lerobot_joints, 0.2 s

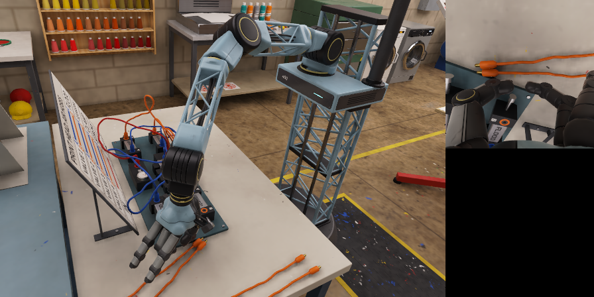R joints -8 77 41 58 -50 57 29, 873 386 29, 5 2 -100, 94 34 6, 20, tips 0 -23 158, 30 125 156, 0 20 160, -30 125 157. Torso joints 639. Base. Camera 1107 930 746, -46 -71 -54, -87 49 8
{"j1.pos": -8.0, "j2.pos": 77.1, "j3.pos": 40.8, "j4.pos": 57.6, "j5.pos": -49.7, "j6.pos": 56.6, "j7.pos": 28.8, "grip.pos": 13, "thumb_x.pos": 0.0, "thumb_y.pos": -23.0, "thumb_z.pos": 158.1, "index_x.pos": 30.3, "index_y.pos": 125.2, "index_z.pos": 156.5, "middle_x.pos": 0.0, "middle_y.pos": 20.5, "middle_z.pos": 159.9, "ring_x.pos": -30.3, "ring_y.pos": 125.1, "ring_z.pos": 156.5, "t1.pos": 639.4, "forward.pos": 0.0, "left.pos": 0.0, "turn_left.pos": 0.0}

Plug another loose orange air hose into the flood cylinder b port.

{"j1.pos": -8.5, "j2.pos": 78.3, "j3.pos": 39.9, "j4.pos": 57.1, "j5.pos": -50.1, "j6.pos": 55.4, "j7.pos": 29.1, "grip.pos": 10, "thumb_x.pos": 0.0, "thumb_y.pos": -23.0, "thumb_z.pos": 157.1, "index_x.pos": 30.3, "index_y.pos": 124.2, "index_z.pos": 156.5, "middle_x.pos": 0.0, "middle_y.pos": 19.5, "middle_z.pos": 159.9, "ring_x.pos": -30.3, "ring_y.pos": 124.1, "ring_z.pos": 156.5, "t1.pos": 639.5, "forward.pos": 0.2, "left.pos": 0.0, "turn_left.pos": 0.0}
